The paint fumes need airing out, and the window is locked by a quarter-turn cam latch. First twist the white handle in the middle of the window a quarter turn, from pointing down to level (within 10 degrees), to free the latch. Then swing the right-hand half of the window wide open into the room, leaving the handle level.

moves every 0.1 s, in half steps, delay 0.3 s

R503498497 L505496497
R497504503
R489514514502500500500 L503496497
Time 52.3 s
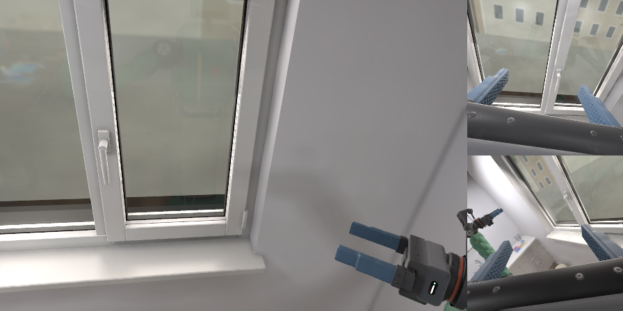C532 R552591342414507550549534580110e658686361 L404575346492507599599509508110e382687255

R477528529
R463540543504502501500
R452552556506502501500
R447558561506502501500
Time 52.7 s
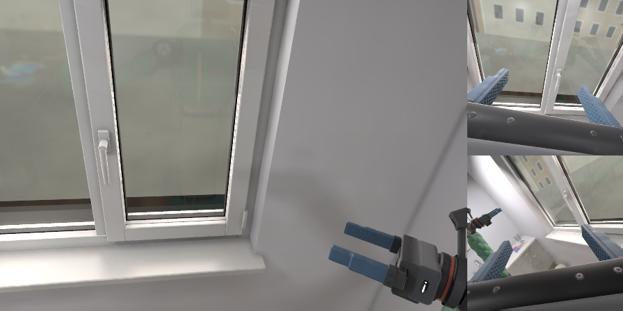C532 R550593344414507550549534580110e657688361 L404575346492507599599509508110e382687255

R444560563506502501500
R444560565508502502500
R441562566508502502500
R441562566508502502500
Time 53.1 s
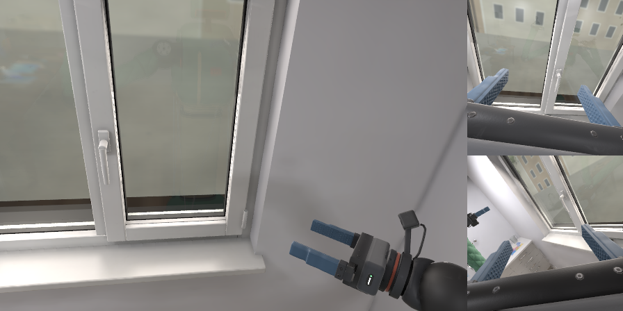C532 R539604356414505551550532581110e654701356 L404575346492507599599509508110e382687255

R442560564510504502500e476554472
R441558566510504502496
R441558566510504502500
R437558567510502502490
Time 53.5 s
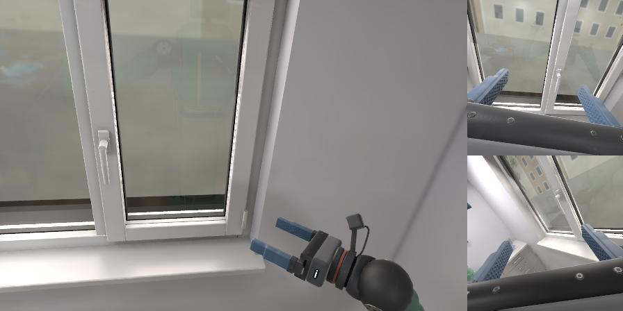C532 R526618371415501552551527582110e649715349 L404575346492507599599509508110e382687255

R438556563510502502500
R437556565510504502492e462526485
R437552565510504500500e460520488
R437550567512504501490e455518489
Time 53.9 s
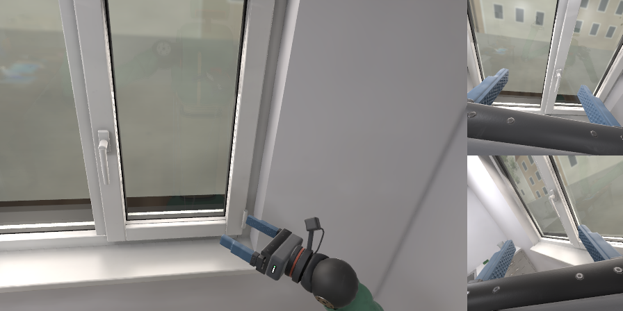C532 R513630385416496554552522582100e644724344 L404575346492507599599509508110e382687255

R434550565512504503500e448516492
R433550566512504503489
R432544564512504503500e423522486
R429542566512504503489e392536469
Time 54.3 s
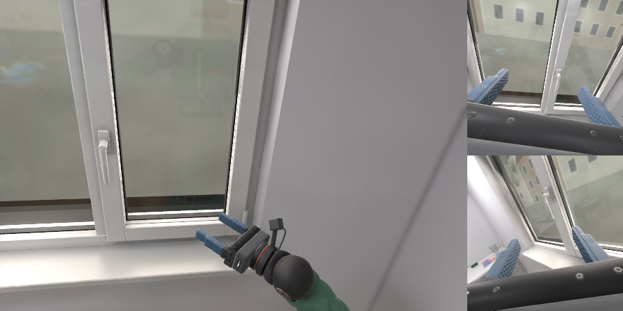C532 R499642399418491556554516583082e636729341 L404575346492507599599509508110e382687255

R426540563510504502500e371540455
R426536563510504502490e368528457
R421532564512504503500e367514463
R422526562512504503493e373498470
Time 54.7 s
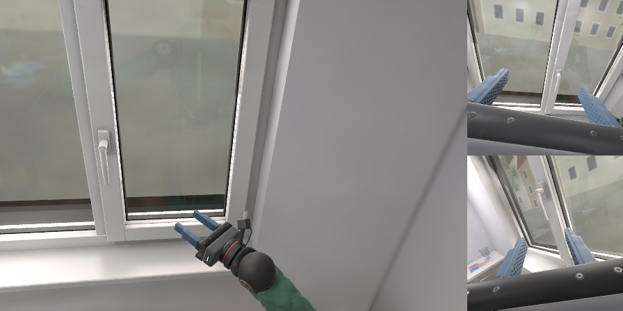C532 R483652414419485557556510582060e621735337 L404575346492507599599509508110e382687255

R416518560510504502500e385474490
R413510558508504502500e410452516
R409496555508504502500e422434533
R410484549506502501500e423422538
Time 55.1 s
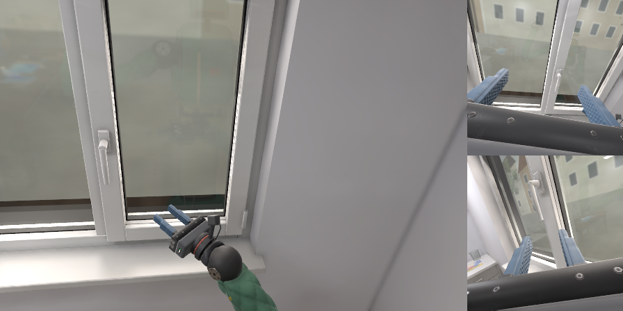C532 R466660427420480557558504582043e596739329 L404575346492507599599509508110e382687255

R413470539504502501500e422416533
R426464526e430422529
R441460515e439432523
R461466507500500500500e453446516
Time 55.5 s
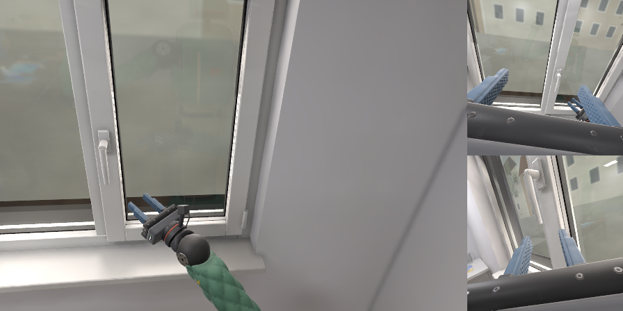C532 R446660439422476557559501581043e580728333 L404575346492507599599509508110e382686255

R479476501
hold
R502492499
hold
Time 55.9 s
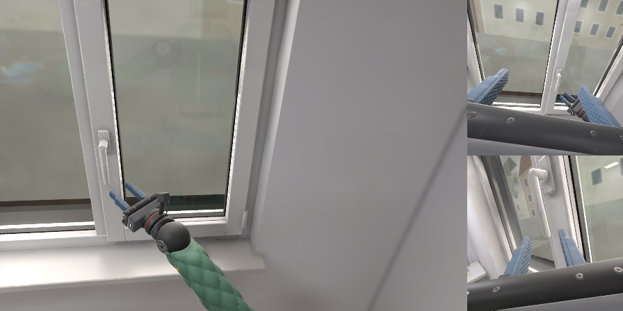C532 R434654442422476558559500580043e569718336 L404575346492507599599509508110e382686255

hold
hold
R501496494
R504494493
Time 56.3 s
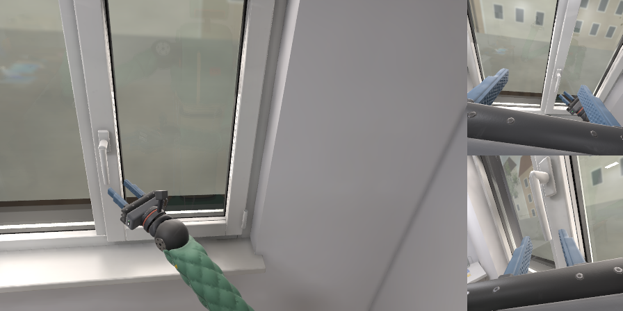C532 R434653443422476558559500580043e567716336 L404575346492507599599509508110e382686255

R506492493
hold
hold
hold
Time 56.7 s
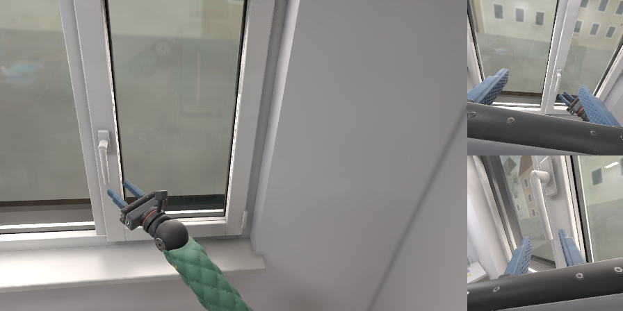C532 R434653442422476558559500580043e567716336 L404575346492507599599509508110e382686255

R500496498
R490492506
R476488515
R463484524
R456484529
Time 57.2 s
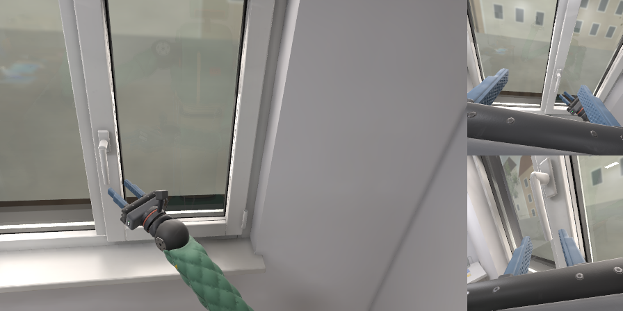C532 R434653442422476558559500580043e567716336 L404575346492507599599509508110e382686255

R458484529
R464484522
R478488515
R484488508
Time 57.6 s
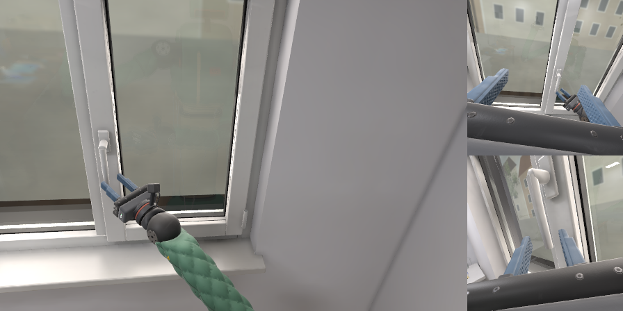C532 R427651448422476558559500581043e562707340 L404575346492507599599509508110e382686255

R492492500
R497494495
hold
R502496492502500500460
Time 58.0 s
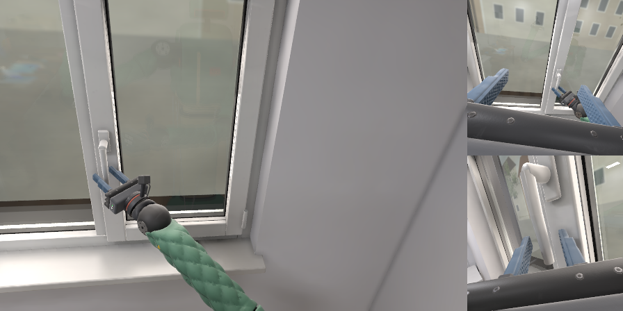C532 R420649453422476558559500580043e559697343 L404575346492507599599509508110e382686255

R502496492502500500460
R502496492500500500463
hold
hold
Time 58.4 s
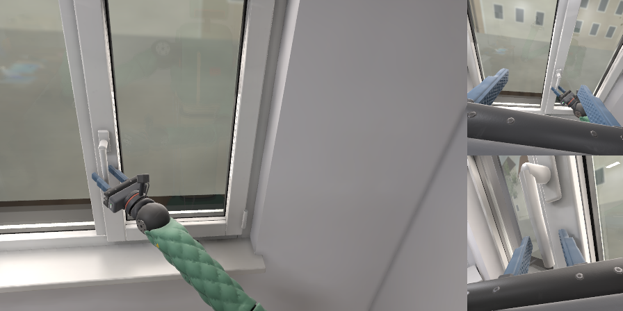C532 R420649453422475558560500580037e558696343 L404575346492507599599509508110e382686255

hold
R511496496501500486500
R520496501504500474500e523464532
R532496505506500464500e539454544
R543494508510498459500e551444553
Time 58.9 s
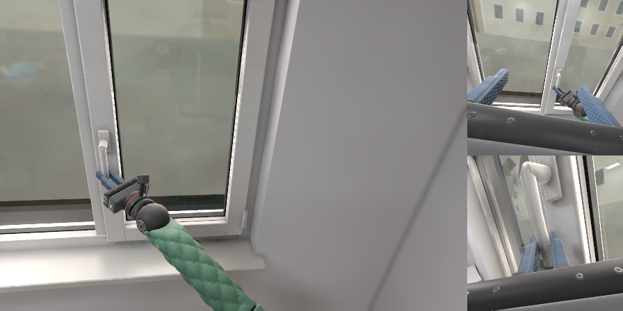C532 R420649453422475558560500580017e558696343 L404575346492507599599509508110e382686255

R555490511510500457500e555438554
R563486513510500457500e552434551
R565480513510502457500e541430545
R564476515512502460500
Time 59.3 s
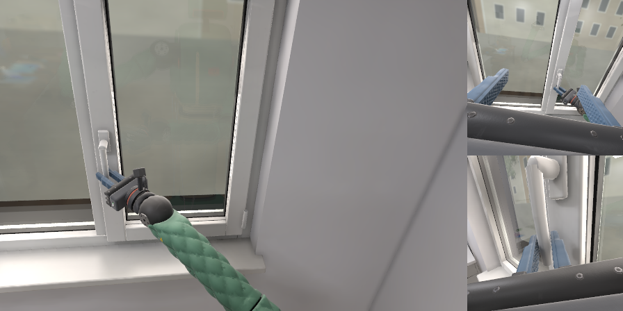C532 R421650453418491557557485581019e564693348 L402576345491507599599508508110e381686255

R556472513511502462500
R548470513511502462500
R540468512512502460500
R538466511512502460500
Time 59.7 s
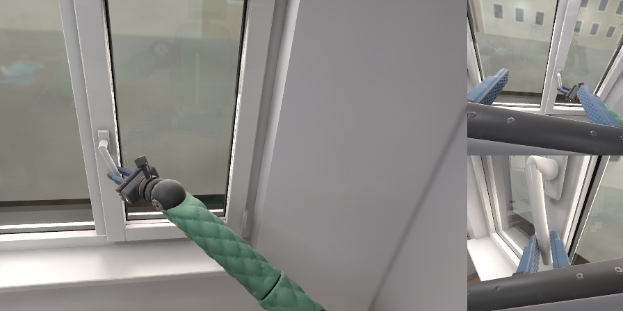C532 R429649454418514556549465580018e577684358 L404576347492507599599509507110e381685256

R537464511512500460500
R534460512512500460500
R532456512512500460500
R532452512512500460500
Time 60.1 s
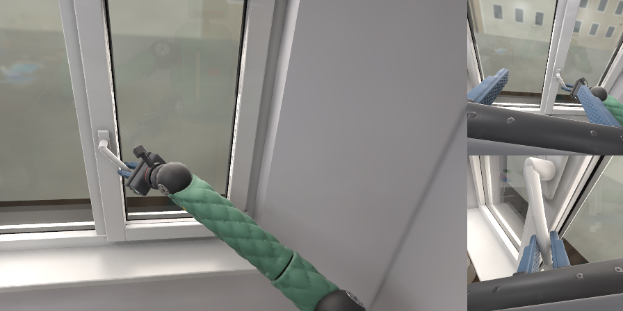C532 R435646455425533558537449578018e582670362 L404575346492507599599509507110e381686256

R528448511512500460500
R526446510512500460500
R522444509512498460500
R521444509513498462500
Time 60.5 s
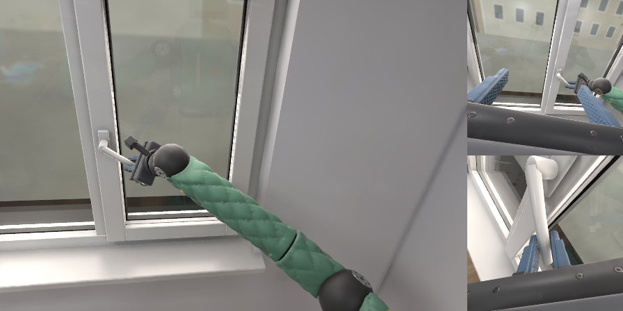C532 R440643456437551559520437575018e581656365 L404575346492507599599509508110e381686255

R517444508513498462500 L505496497
R513442507513498462500
R509446506510498467500
R505452505508498473500
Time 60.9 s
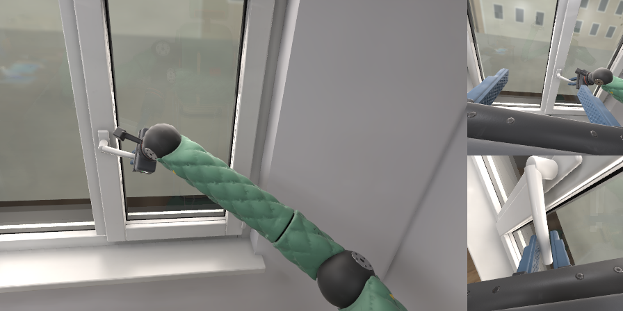C532 R444637456454564561500431572018e576641363 L404575346492507599599509508110e382686255

R503464507508498485500
hold
R501478506
R499478506 L502496499
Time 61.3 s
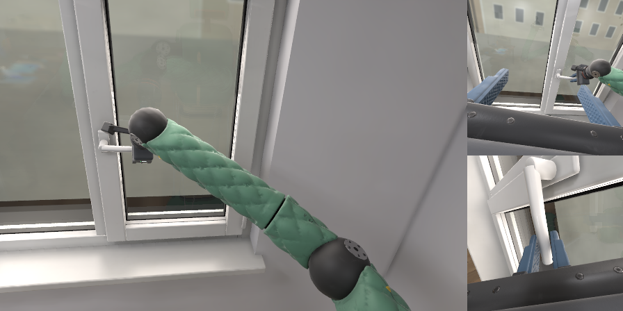C532 R446631457471571564483430569018e568628359 L404575346492507599599509508110e382686255

R499478504 L502496499
R501478496504494501500
R504480482504490501500
R509482463503484503500e514522509
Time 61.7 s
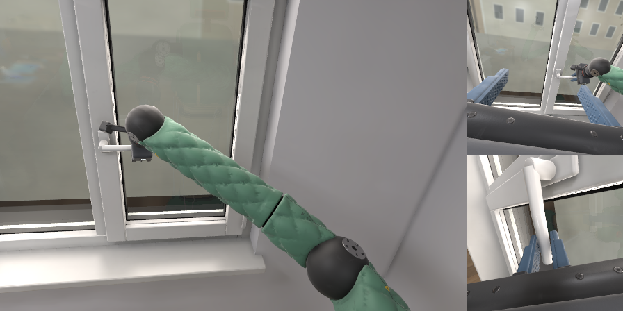C532 R446630457472571565482430569018e566627358 L404575346492507599599509508110e382686255

R516484440503478505500
R525488420500472508500
R534492409499470512500
R543494403498466510500 L506494493
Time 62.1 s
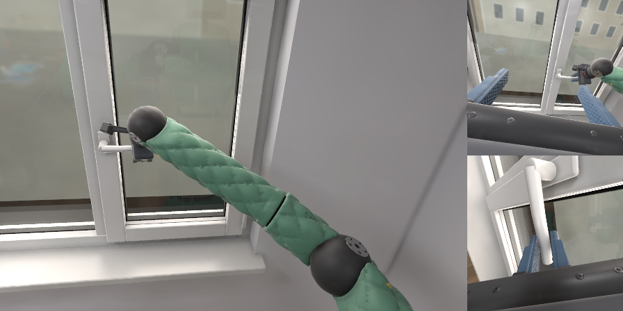C532 R446630455469570564480429568018e571629361 L403576347492508599599508508110e382686255

R548496402499464506500
R554496408500464502500e564554515 L500498502
R558496411500464502500
R565496415500464502500
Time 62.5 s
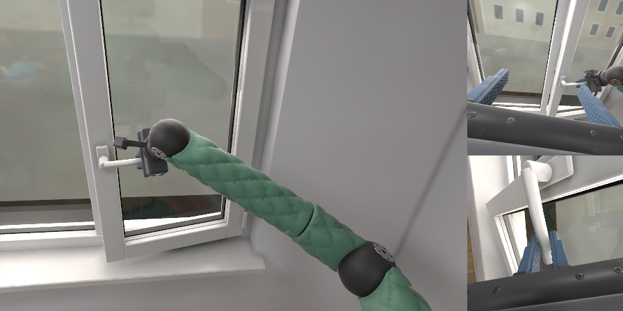C532 R453630438453568556471428564017e590640368 L404575345492507599599509508110e381686255

R571496418500464502500
R578498422500464500500
R584498423500464500500
R588498430500466500500
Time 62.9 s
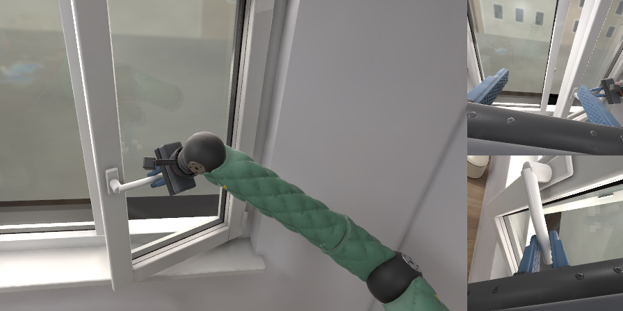C532 R465630420440568542457428554017e609649371 L404575346492507599599509507110e382687255

R589498437500466500500e565540495
R593498444500466500500e568542491
R594498448500466500500e562538490
R599498455498466500500
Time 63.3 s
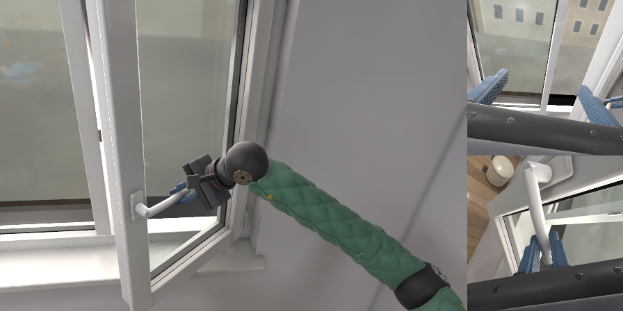C532 R482630405431568525445428542017e627656372 L404575346492507599599509507110e382687255

R602498460500466500500
R604498467500466500500
R605498473500466500500
R602498479500468500500
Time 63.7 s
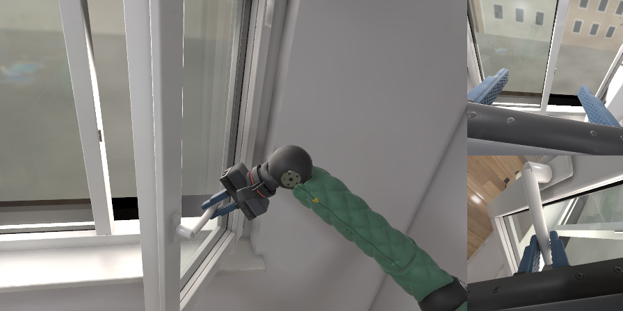C532 R501630395427568507436428527017e643664369 L404575346492507599599509508110e382687255

R590498486500472500500
R574498491500476500500
R559498493500482500500
R541498493500488500500
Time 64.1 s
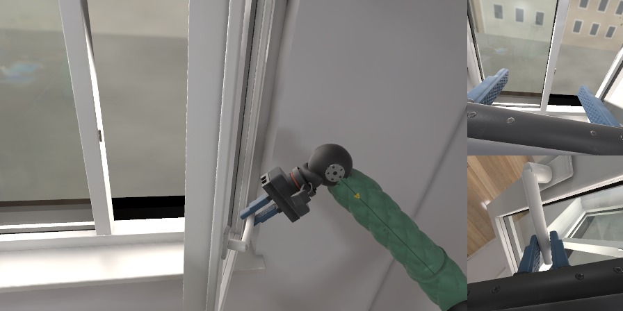C532 R523630390427568489431428510017e658669366 L404575346492507599599509508110e382687255

R528498494500492500500
hold
hold
hold
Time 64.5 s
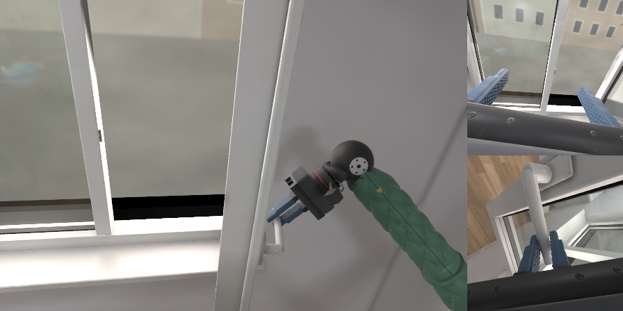C532 R535630390429567479431428500017e665671363 L404575346492507599599509508110e382687254

hold
R506498493500498498525
hold
R504498493500500500500
hold
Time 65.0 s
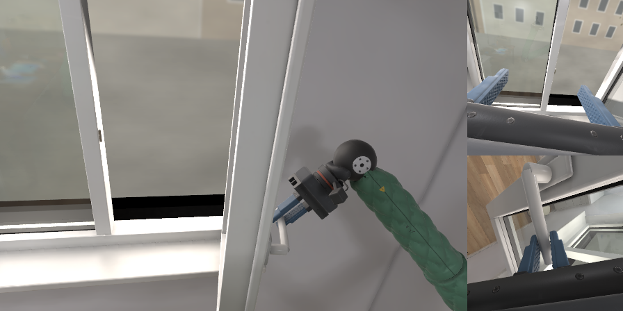C532 R536630390430568478431428499017e666671363 L404575346492507599599509508110e382687255

hold
R504498501
R510490502
R523478505
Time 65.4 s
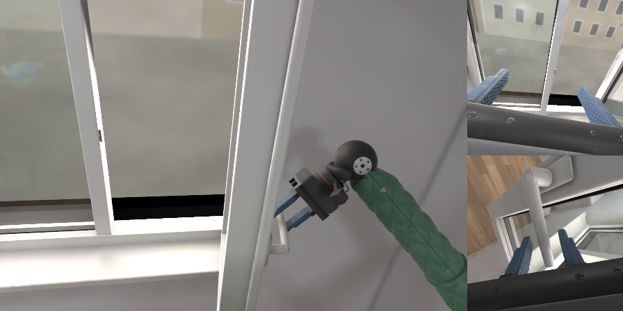C532 R537630389430568478431428499042e666671363 L404575346492507599599509508110e382687255

R543460510
R560444514
R566436516
R564438515
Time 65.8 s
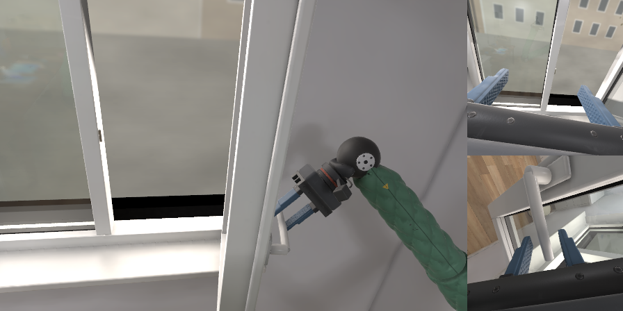C532 R539627391430568477431428499042e666670363 L404575346492507599599509508110e382687255

R555448513
R540458512
R525474506
hold
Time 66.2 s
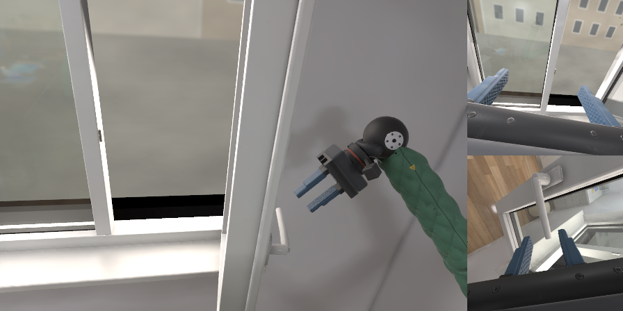C532 R552615394430568477431428499042e672664362 L404575346492507599599509508110e382687255

R507496497
hold
R505496497
hold
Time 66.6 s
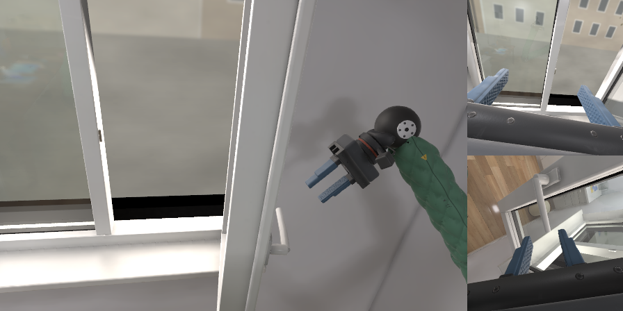C532 R556611396430568477431428499042e673661362 L404575346492507599599508508110e382687255

hold
R502498499
hold
hold
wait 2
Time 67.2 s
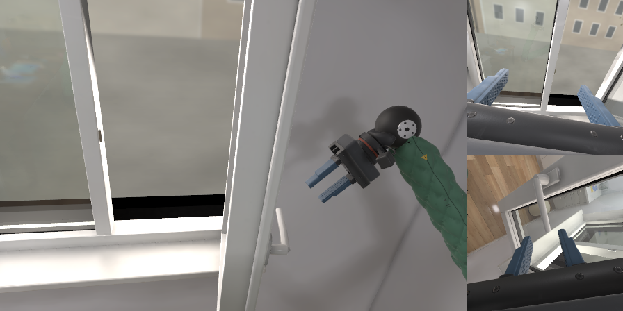C532 R556611396430568477431428499042e673661362 L404575346492507599599509508110e382687255

hold
hold
hold
hold
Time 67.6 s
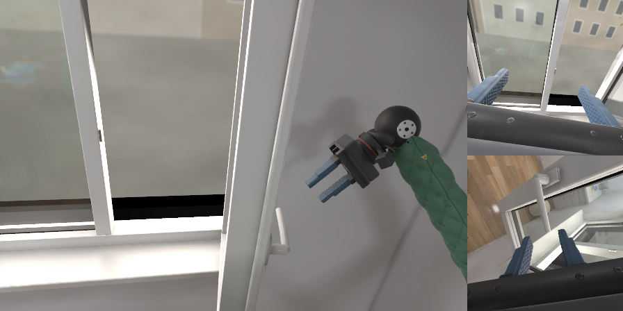C532 R556611396430568477431428499042e673661362 L404575346492507599599509508110e382687255

hold
hold
hold
hold
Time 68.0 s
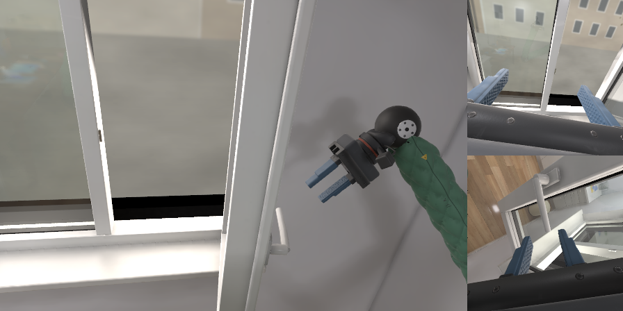C532 R556611396430568477431428499042e673661362 L404575346492507599599509508110e382687255

done
